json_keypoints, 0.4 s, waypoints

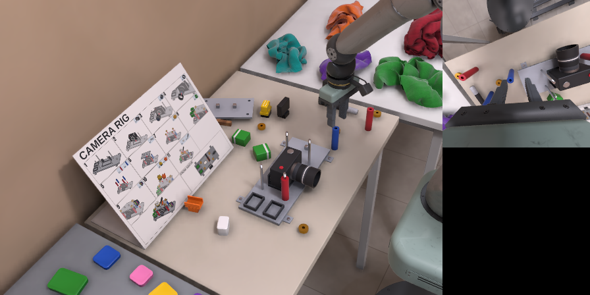R 394 -90 136, 1 0 -100, 26 97 0, 38. Base. Camera -24 941 1063, 47 -57 -68, -83 -55 -10
{"arm": {"points": [393.9, -90.7, 255.7, 387.1, -118.2, 135.6, 401.9, -62.4, 135.9]}, "base": [0.0, 0.0, 0.000]}

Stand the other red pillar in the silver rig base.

{"arm": {"points": [355.8, -229.7, 242.0, 348.7, -258.0, 122.0, 363.7, -201.6, 122.0]}}
